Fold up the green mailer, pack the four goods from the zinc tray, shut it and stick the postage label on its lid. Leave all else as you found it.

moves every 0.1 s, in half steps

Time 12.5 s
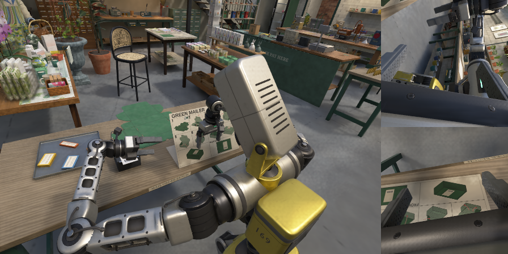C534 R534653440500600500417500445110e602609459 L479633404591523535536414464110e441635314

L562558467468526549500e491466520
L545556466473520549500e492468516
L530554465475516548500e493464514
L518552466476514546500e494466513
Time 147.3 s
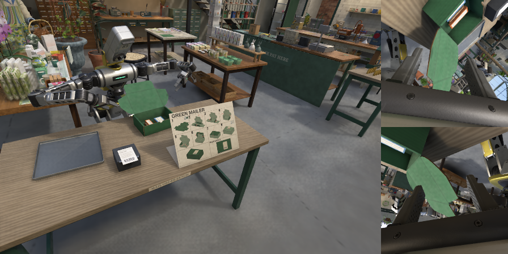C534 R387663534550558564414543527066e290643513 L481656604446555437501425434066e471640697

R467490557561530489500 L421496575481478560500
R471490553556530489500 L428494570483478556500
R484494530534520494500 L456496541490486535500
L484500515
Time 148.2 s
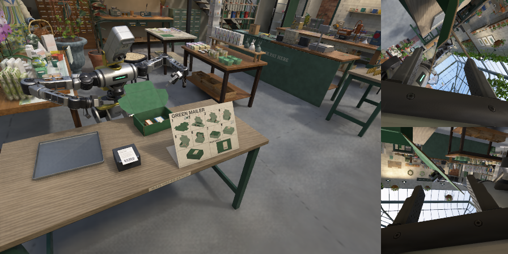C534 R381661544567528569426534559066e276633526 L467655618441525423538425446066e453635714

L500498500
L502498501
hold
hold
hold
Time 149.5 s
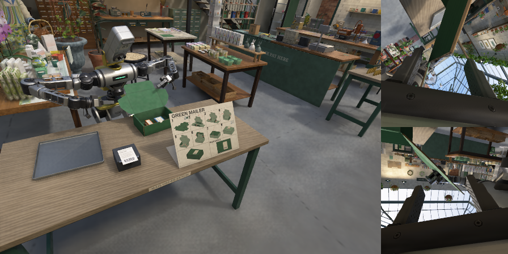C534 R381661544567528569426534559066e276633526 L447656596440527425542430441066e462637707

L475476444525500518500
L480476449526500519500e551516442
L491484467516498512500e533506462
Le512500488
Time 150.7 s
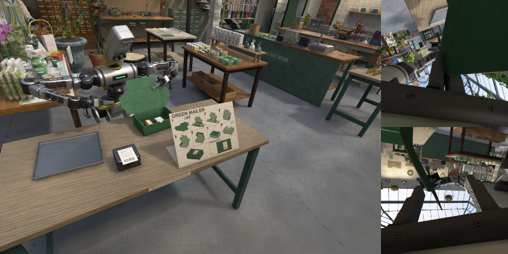C534 R381661544567528569426534559066e276633526 L443651586436532430549446431003e472640696

hold
R501500503 L501498498502500501500
R509500509 L511492485512500508500
R520500514 L519484474523500517500
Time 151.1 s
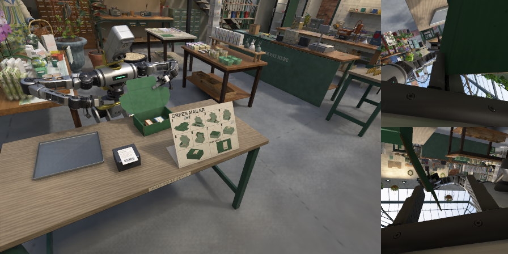C534 R382661545567528569426534559066e277633525 L444651585436533431551450429003e473641694

R528500520 L520484472523500517500e531500453
R533500524 L514488480516500512500e522492466
R536498526 L507492490510500507500e509498480
R540498523 L502498496e505500494
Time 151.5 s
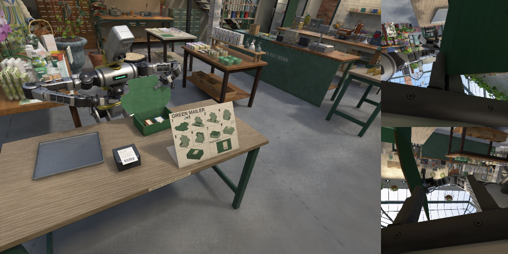C534 R389661550567528569426533559066e281638520 L447648580432535435555465424003e478641687

R540492505502502501500 L501500498
R535486481504506500500 L501498498502500501500
R533482467504508500500
R537482464503508499500 L501500498502500501500
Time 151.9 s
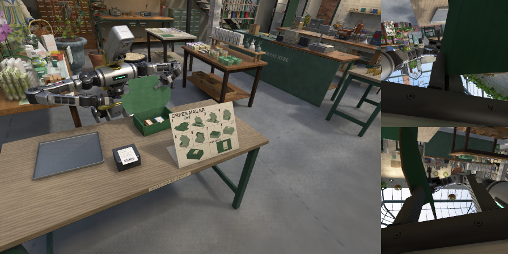C534 R397658548569526567428532562065e287643515 L447648580433535435556467424003e478641686

R542482467503510499500 L501500498504502502500
R548484472505514498500 L500500500
R551486484506516496500 L499500502504508500500
R553488496505516498500 L499500502505508503500
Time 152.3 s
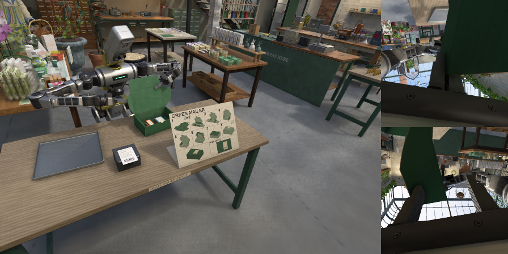C534 R407655543574524562433530568065e294647511 L448647579433535434557468425003e479641686

R551492509505514498500 L497500501505506503500
R547496518505514498500e534504483 L496500498
R543500527505514498500 L496500498504504502500
R539502534504512500500 L499500497505504503500
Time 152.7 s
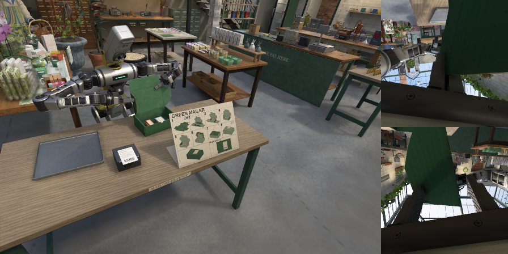C534 R417654546581521555441528576066e301649507 L448647578432536436557471423003e479640684

R531506543504506500500 L499500497
R522506548504502502500 L500498496503504504500
R522506548504500502500 L500498496505502504500
R526504543504500502500 L500498496
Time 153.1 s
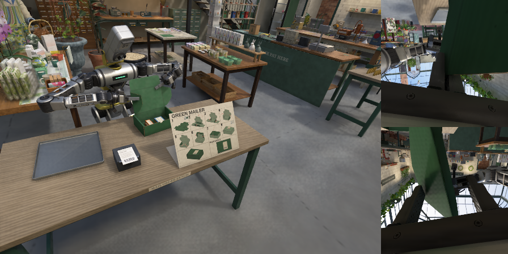C534 R423655555583520553444526579066e309647503 L449647578431536438557474422003e480640682

R519504526 L500500496504502502500
hold
R499500502
L499500502500500500500
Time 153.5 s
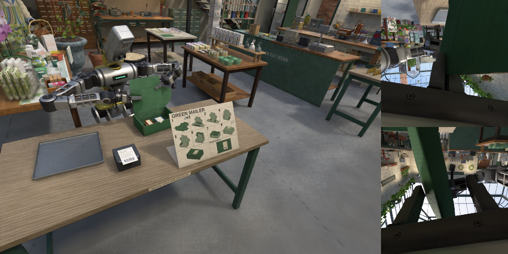C534 R425656559583519553444525579066e313645502 L449647577430537439556476421003e481640681

hold
hold
R500500500499500502460 L501498498500500500540
R500500500499500502460 L501498498500500500540
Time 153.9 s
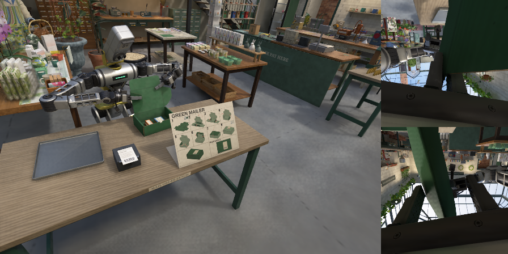C534 R425655559583520553444524579066e313645502 L449647577430536439556475421024e480640682

R500500500500498500460 L500500500500500500540
L500500500500500500523
hold
R499502502500500500460 L500500500
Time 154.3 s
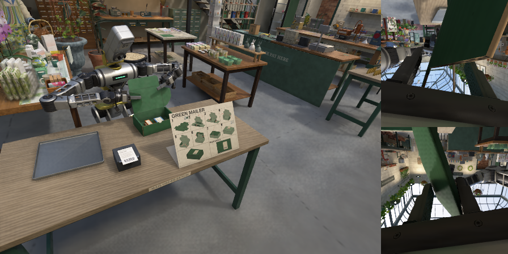C534 R425655559582520553443525578026e313645502 L449647577430536438556475421066e481640682

R500500500500502500490
R500500500500500500493
R500500500502500501484
hold
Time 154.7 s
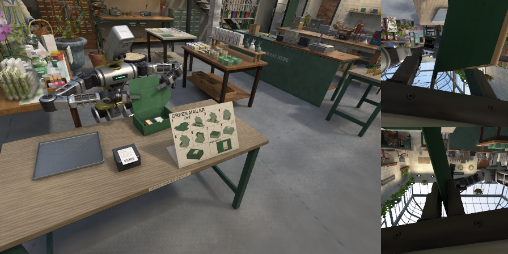C534 R425655558583519553444525579010e313645502 L449647577430536439556475421066e481640682

L506502505
R500502500 L536506526497502505500
R499502497499498502500 L567508549493502510500
R500502496 L584510561490502511500
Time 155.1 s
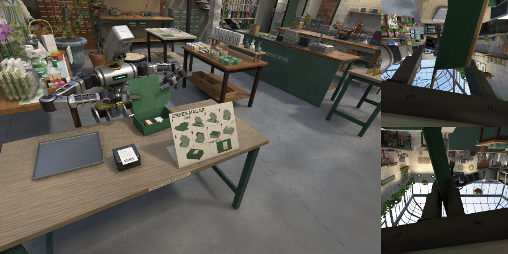C534 R425655558583519553444525579010e313645502 L456648583428532438557476421066e478641686

R501502494 L586510562489504510500
R501502494498500499500 L586510562490504511500
R501502494 L578512561491506509500
R502502492500500500500 L545520554497516505500
